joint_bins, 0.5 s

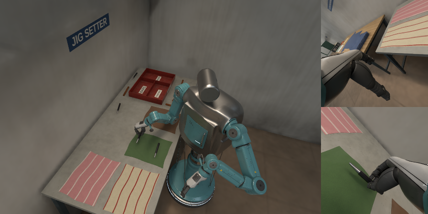R joints 7 10 -5 134 -22 -109 46, 393 -310 65, 1 0 -100, 65 -76 1, 8, tips 15 31 125, 21 55 126, 4 54 126. L joints 32 57 -23 139 42 -93 51, 426 271 163, 0 0 -100, -100 -1 0, 96, tips 15 12 123, 21 -106 124, 4 -106 125. Torso joints 295. Base. Camera 974 597 1292, -49 -57 -66, -80 60 6

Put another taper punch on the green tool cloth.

125 101 73 121 76 117 154 0 128 128 128 128 128 128 128 128 128 128 128 128 128 128 128 128 255 128 128 128 128 128 128 128 128 128 128 128 128 128
